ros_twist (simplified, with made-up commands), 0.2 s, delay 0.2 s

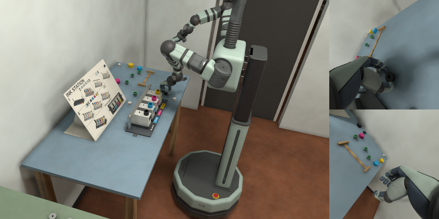R 450 -358 1012, 0 -1 -100, 100 0 0, 30, tips 12 18 104, 18 60 105, 3 61 105, -11 61 102. L 403 -69 841, 0 0 -100, -87 50 0, 33, tips 13 -16 104, 20 -62 106, 5 -62 105, -9 -34 55. Base. Camera 38 1474 1864, 18 -78 -59, -96 -28 7

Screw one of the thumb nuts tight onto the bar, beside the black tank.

right_twist: {linear: {x: 0.000, y: 0.000, z: 0.000}, angular: {x: 0.00, y: 0.00, z: 0.00}}
right_gripper: {position: 0.030}
right_thumb: {thumb_x: 0.000, thumb_y: 0.000, thumb_z: 0.000}
right_index: {index_x: 0.000, index_y: 0.000, index_z: 0.000}
right_middle: {middle_x: 0.000, middle_y: 0.000, middle_z: 0.000}
right_ring: {ring_x: 0.000, ring_y: 0.000, ring_z: 0.000}
left_twist: {linear: {x: 0.002, y: -0.004, z: -0.002}, angular: {x: 0.00, y: 0.00, z: 0.00}}
left_gripper: {position: 0.008}
left_thumb: {thumb_x: 0.000, thumb_y: -0.032, thumb_z: -0.005}
left_index: {index_x: 0.000, index_y: 0.005, index_z: -0.005}
left_middle: {middle_x: 0.000, middle_y: 0.010, middle_z: 0.000}
left_ring: {ring_x: 0.000, ring_y: 0.000, ring_z: 0.000}
cmd_vel: {linear: {x: 0.000, y: 0.000}, angular: {z: 0.00}}
